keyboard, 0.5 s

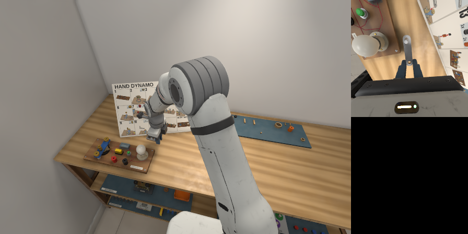R -85 660 494, 1 100 0, 32 0 95, 17. Base. Camera 730, 0 71 71, 100 0 0

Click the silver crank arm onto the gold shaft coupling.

> a116 r30 s5 q2 x17
